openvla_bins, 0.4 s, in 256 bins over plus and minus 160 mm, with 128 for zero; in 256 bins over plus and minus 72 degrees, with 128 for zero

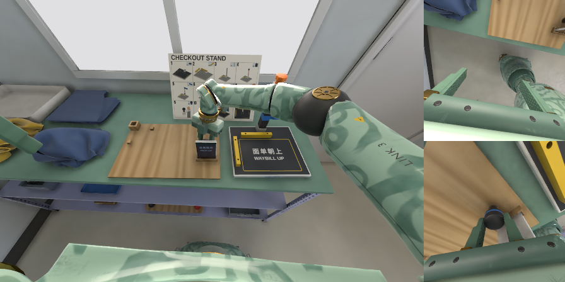R -26 7 586, -11 74 67, 86 41 -32, 38. L -353 3 229, 0 61 79, 100 5 -4, 110. Base. Head 4 52. Camera 529, 0 -61 -79

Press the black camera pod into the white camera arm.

128 93 83 128 128 128 0 128 128 128 128 128 128 255 128 128 128 128 128
